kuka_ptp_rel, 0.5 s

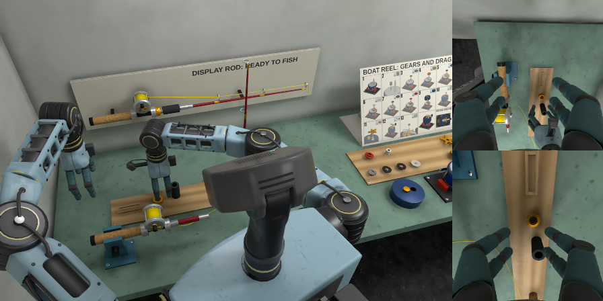R joints 87 5 -90 54 89 -87 67, 568 -14 92, -1 3 -100, 95 -31 -2, 52, tips 18 -34 131, 19 34 131, -19 33 131, -19 -33 131. L joints 121 27 -118 68 -61 89 16, 567 190 250, 0 1 -100, 95 -30 0, 75, tips 18 46 131, 19 -45 131, -19 -46 131, -19 46 131. Torso joints 713. Base. Camera -177 228 995, 60 -39 -70, -54 -84 0

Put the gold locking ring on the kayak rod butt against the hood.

R: PTP_REL {A1 -0.97, A2 -1.58, A3 -0.10, A4 -3.13, A5 -0.58, A6 0.51, A7 -1.54}
R: GRIP(51.8)
L: PTP_REL {A1 -0.08, A2 0.01, A3 -0.01, A4 -0.12, A5 -0.01, A6 0.00, A7 -0.12}
L: GRIP(75.0)
